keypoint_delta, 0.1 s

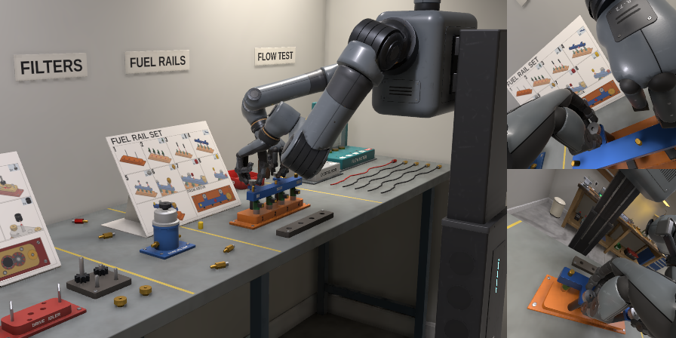R 75 422 1903, -1 100 0, 62 0 -79, 21, tips 17 29 124, 25 67 125, 6 65 125, -13 40 67. L -2 421 1798, 1 100 1, 90 -1 -43, 20, tips 16 -27 124, 25 -64 125, 6 -63 126, -13 -40 66. Base. Camera 544, 0 21 98, 100 0 0

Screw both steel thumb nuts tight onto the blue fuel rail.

R499500500512499487494499515t500505498i500496500m500495499r500500498 L502500501484500506510500490t501494499i500502499m500502498r500500500
